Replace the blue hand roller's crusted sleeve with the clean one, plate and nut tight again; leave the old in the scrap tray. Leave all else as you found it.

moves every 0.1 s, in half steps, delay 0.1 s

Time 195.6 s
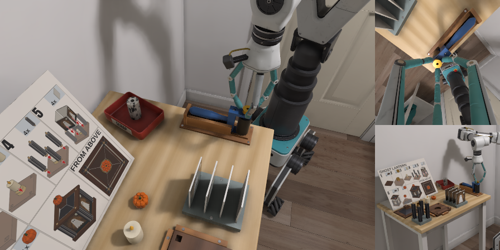C550 R538622366500600500501500600030t500479699i518510699m482511700e480548437

R502498499500406500500t500504500i496498500m505497500
R503498501500448500500i496498500
Rt500504500i496498500m505497500
R503498501500502500500t500499500i499500500m501500499
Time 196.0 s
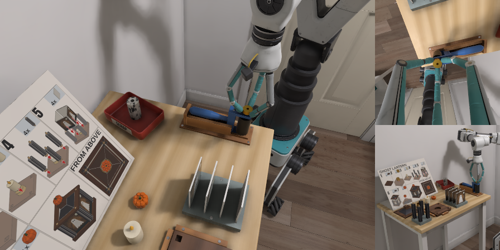C550 R538622366500600500451500587023t500482699i515509700m485509700e480551436

R503498501500546500500t500503499i495497498m507497497e498494505
R503498501500592500500t500508497i490494496m512494495
R502498499500624500500t500510497i488493495m513493495e502482504
R504498498501636502500t500507498i490497497m509492497
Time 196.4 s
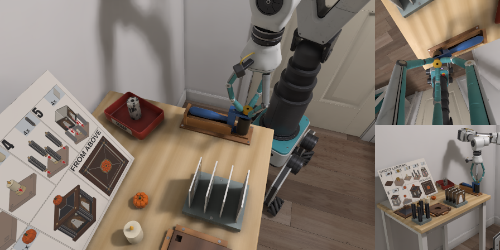C550 R538622366500600500480500598021t500483699i515506699m487509699e480550436

R502498499501640502500i489498497
R504498500501640502500e502482504
R503498501500640500500t500507498i488497496m510491496
R503498501500640500500t500508498i487496496m512490495
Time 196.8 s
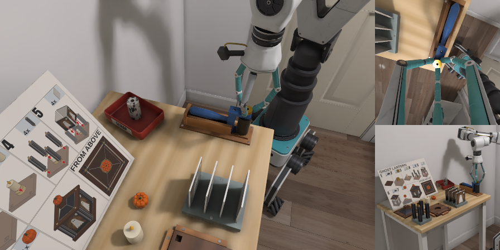C550 R538622366500600501558499581020t500483699i514507699m486509699e480547436

R503498501500642500500t500509497i485496495m513489494e501484506
R502498499500642500500t500508498i487497496m512490495
R503498501501642502500t500509497i486496495m514489494e505476502
R503498501501640502500m513489495
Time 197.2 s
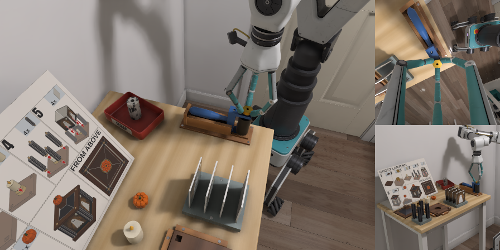C550 R538622366501600500599499511020t500483698i514507699m486508699e481544437

R503498501500640500500
R503498501500640500500e503476507
R503498501500642500500
R502498499500642500500
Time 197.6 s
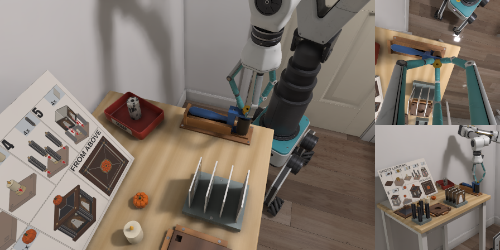C550 R538622366501600500575500434020t500483698i513508699m485508699e482540438

R502498499500640500500t500508498i488497496m512490495e504480505
R502498499500640500500t500509498i486496496m514489495
R503498501500640500500e508474503
R503498501500642500500m514489494
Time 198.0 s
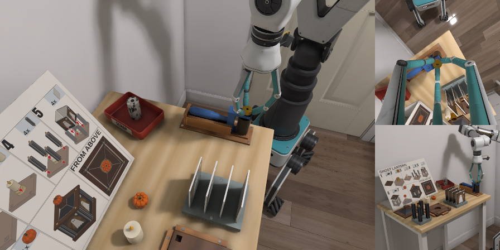C550 R538622366500600500502500400020t500483699i514508699m486508700e483535438

R503498501500642500500t500509497
R503498501500640500500e509472505
R503498501500640500500
R503498501500640500500
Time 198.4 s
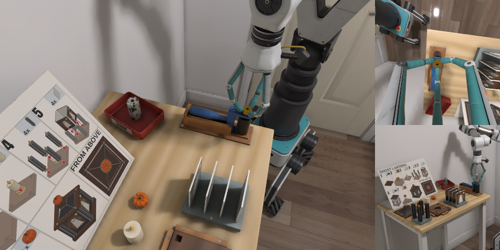C550 R538622366500600500427500432020t500483699i513508699m486508699e485531438

R503498501500642500500e512470503
R503498501500634500500
R503498501500594500500
R503498501500550500500t500507498i488498496m511490495
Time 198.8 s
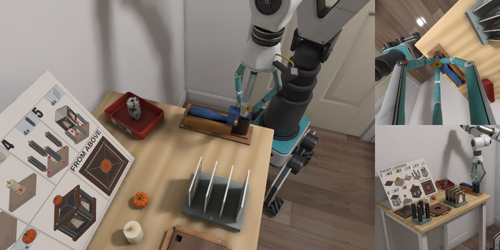C550 R538622366500600500400500506020t500483699i513508699m485508699e487525438

Rt500505498i490499497m509492496
hold
Rm511492496
Rt500506499
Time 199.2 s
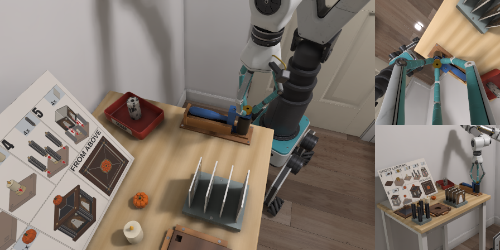C550 R538622366500600500402500519022t500482699i513509699m483508700e488524438

Rt500503499i496499499m506496498
Rt500501500i499500500m500500501
Rt500499500i501501500m499500500
R504498500500502500500t500498500i501501500m499501500
R503500501500476500500i501501500m499501499
R503498501500432500500i501501500e493516499
R503498501500390500500t500501500m499500500
R503498501500368500500
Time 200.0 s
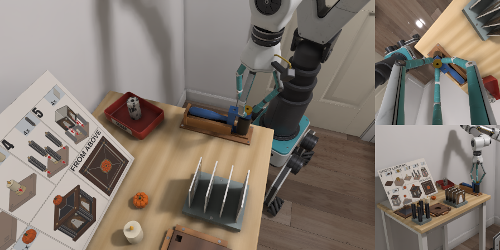C550 R538622366500600500400500497026t500480699i515510699m482509699e487525438

R502500499500362500500e483536501
R502500499500360500500
R502498499498360501500e489526501
R503498501500360500500
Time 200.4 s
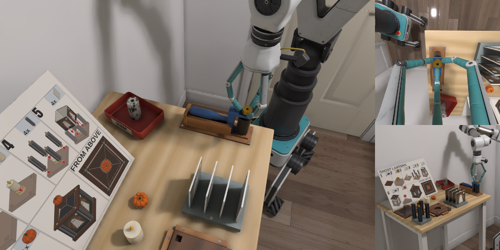C550 R538622366500600500434500425026t500481699i515510699m482509700e485530438

R503496501500360500500i501500500m499501500
R503498501500360500500t500499500i502500500e489528501
R502498499500360500500
R502498499500360500500
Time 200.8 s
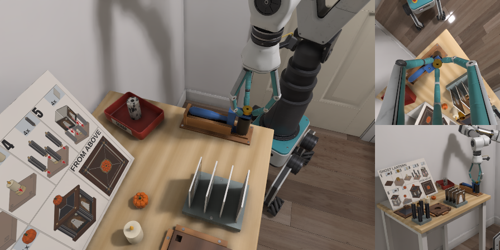C550 R538622366501600500511500401028t500481699i517510699m481510700e483535438

R504498500500358500500t500499501e492530497
R503498501500358500500i501500500
R504498500498360501500t500499500e495524498
R503498501498360501500t500499500m501501500
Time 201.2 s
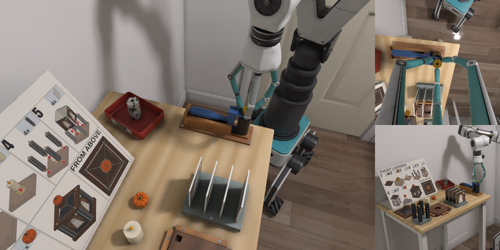C550 R538622366501600500581500441029t500480700i518510699m481510700e482539438

R504498500500360500500e494520501
R503498501501360502500
R502498499501360502500
R504500500500358500500e494522501
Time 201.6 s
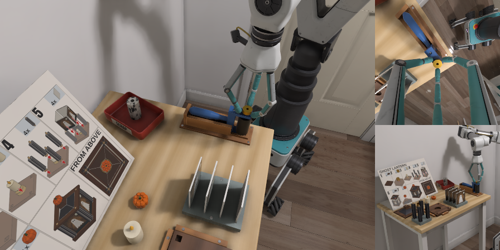C550 R538622366500600501598500520030t500479700i518510699m482511700e481543437

R503498501500358500500
R504498500500360500500
R504498500498360501500e495520502
R503498501500360500500
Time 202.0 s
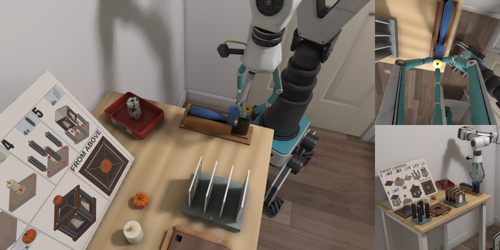C550 R538622366500600501551499586030t500479700i518510699m482511700e480547436

R503498501500360500500
R502498499500360500500e496518502
R502498499500384500500t500505500i496498500m505497500
R503498501500426500500
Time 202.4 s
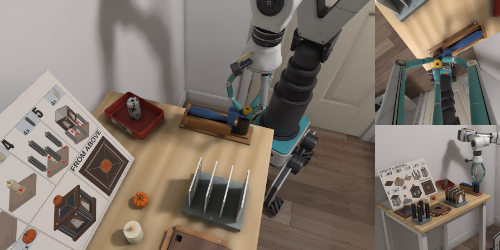C550 R538622366500600500471500596030t500479700i518510699m482511700e480550436

Rt500505500i496498500m505497500
Rt500501500i499499500m502499500
R503498501500522500500t500505498i494496498m507496497
R503498501500564500500t500509497i489493496m513493495
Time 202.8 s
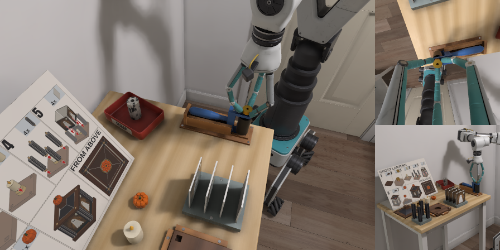C550 R538622366500600500451500587023t500483700i516509700m485509700e480551436

R502498499500602500500t500511496i486492495m515492494e500486504
R502498499498624501500i485494495
R504498498498630501500m513491495
R503498501500632500500m513490495e502484504
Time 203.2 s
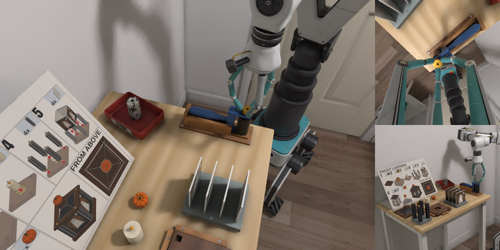C550 R538622366500600500506500600020t500484699i515507699m487509699e480549436

R503498501500632500500i485495495
R503498501500632500500
R504498500500630500500e502484504
R504498500500630500500
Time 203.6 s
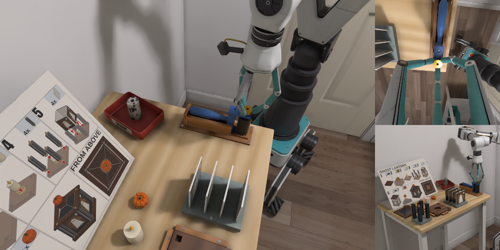C550 R538622366500600500575500566020t500484699i515508699m486509699e480546437

R504498500500630500500
R503498501502632499500e503482503
R502498499502632499500
R502498499500632500500
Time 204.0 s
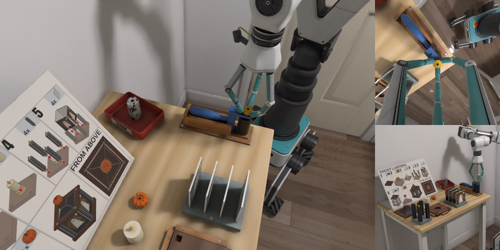C550 R538622366500600500600500495020t500484699i515508699m486509699e481543437

R503498501500632500500e502482505
R503498501500632500500
R503498501500632500500
R503498501500630500500i485496495m513490495e506478504
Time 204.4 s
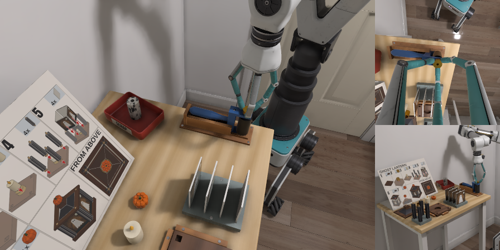C550 R538622366501600500567499426020t500484699i515508699m486509699e482539438

R503498501500630500500
R502498499500632500500
R502498499500632500500e507478501
R502498499500632500500
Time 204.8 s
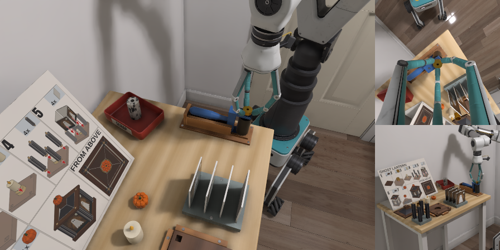C550 R538622366500600500496500400020t500485699i514509699m486509700e483536438

R503498501500632500500
R503498501500632500500e510474502
R503500501500632500500
R503498501500630500500
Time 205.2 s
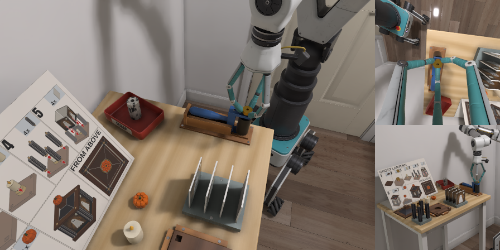C550 R538623366500600500427500432020t500484699i515508699m486509700e484531438

R503498501500608500500
R501498502500566500500m513488494
R503498501500530500500i483497494m511487494
hold
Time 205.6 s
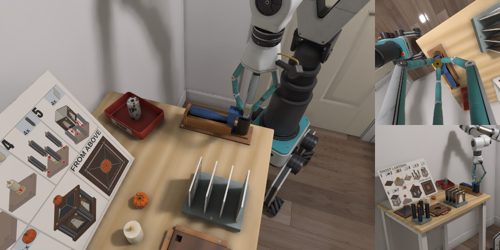C550 R538623366500600500402500481020t500484699i515508699m489510699e486528438

Rm508486495
hold
Rt500507498i488497496m507490497
Rt500502499i496499499m502497499
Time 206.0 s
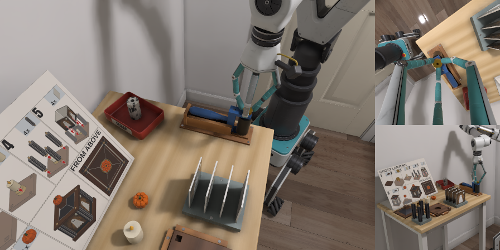C550 R538623366500600500401500483020t500484699i514509699m488510699e486528438

Rt500499500i501500500m500501500
Rt500499500i501500500m499501500
R502498499t500499500i502501500m498501500
Rt500498500i502501500m498500500
Rt500495500i505502500m494502500
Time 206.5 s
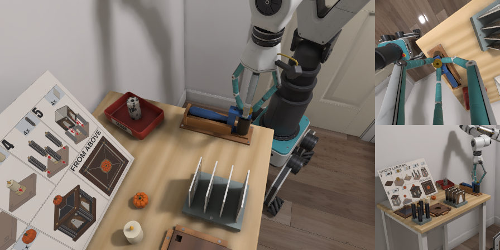C550 R538622366500600500401500483024t500482699i516509699m487512699e486528438

Rt500495500i504502500m494501500
Rm495500500
Rm497499500
R503494501
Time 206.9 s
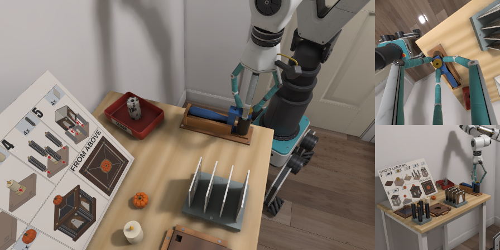C550 R538623366500600500401500483034t500476699i520512699m481513699e486528438

R503476501e502488508
R503452501498500501500t500496500i503502500m497502500e505474515
R503424503488500503500t500491500i508505500m492504500
R505406506478500505500t500486500i512507500m488507500
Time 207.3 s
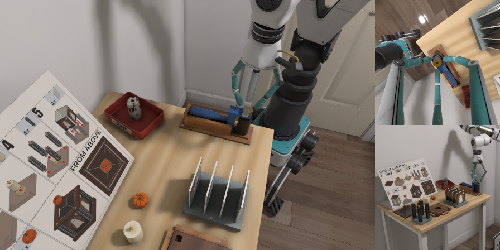C550 R538619366500600499401500483037t500475699i521512699m479513699e486526439

R506398508468500508500t500484500i514508500m486508500
R504400509462500508500t500483500i515509500m485509500
R506414508462500508500t500483500i515509500m485509500
R506432508467500509500t500483500i516509500m485509500e490478569
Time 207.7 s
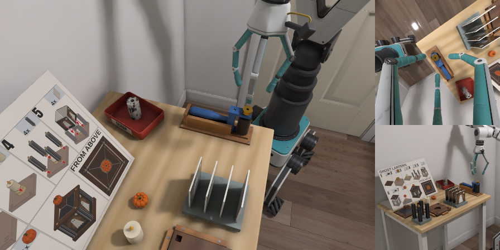C550 R538603366496599483402493484075t500456699i537522699m462522700e486518450

R505458506477500506500t500484500i515509500m485508500e495486546
Rt500485500i514508500m486508500
Ri509505500
Rm495503500
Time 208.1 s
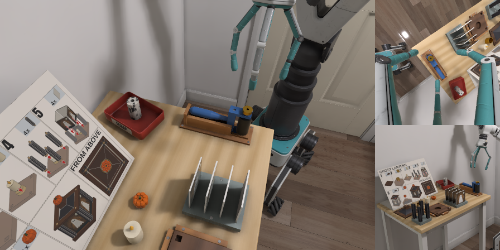C550 R538594366492594467402487486120t500434699i557533700m443533700e485515458

hold
hold
hold
hold
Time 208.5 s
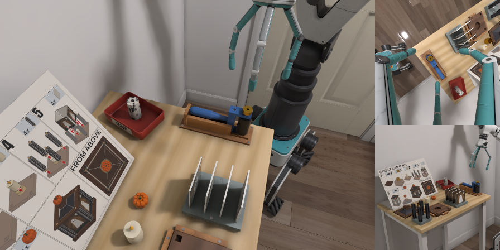C550 R538594366492594467402487486129t500429699i561535700m438536700e485515458

hold
hold
hold
hold
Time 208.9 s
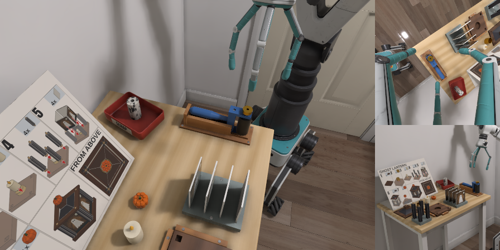C550 R538594366492594467402487486129t500429699i561535700m438536700e485515458

done
